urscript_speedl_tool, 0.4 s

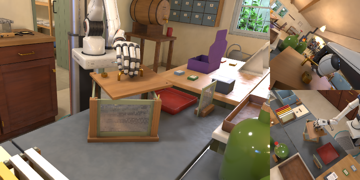R 16 313 963, 15 77 -62, 31 -63 -71, 0, tips 20 57 175, 30 72 176, 6 73 177, -18 80 174, -39 75 155. Base. Camera 1282, 3 38 92, 100 -8 0

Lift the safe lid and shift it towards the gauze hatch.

speedl(in_tool([0.005, -0.022, 0.025, 0.00, 0.00, 0.00]), a=5)
rq_move(255)
set_thumb([-0.001, 0.003, -0.001])
set_index([0.000, 0.000, 0.000])
set_middle([0.000, -0.006, -0.004])
set_ring([0.000, 0.008, 0.003])
set_little([0.000, -0.002, 0.000])
set_base([0.000, 0.000, 0.000])
